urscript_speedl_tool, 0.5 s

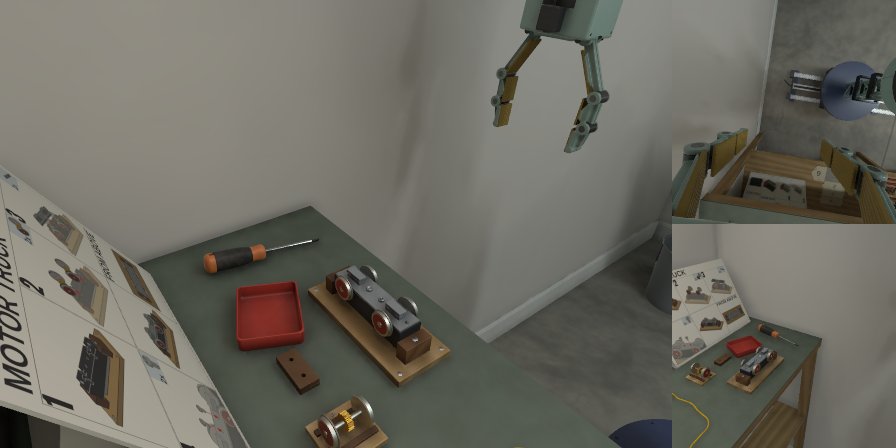R 361 306 797, -5 100 -3, 59 1 -81, 135. Camera 477, 0 54 84, 100 0 0

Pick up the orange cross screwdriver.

speedl(in_tool([-0.139, -0.046, 0.017, 0.02, -0.09, 0.00]), a=5)
rq_move(78)
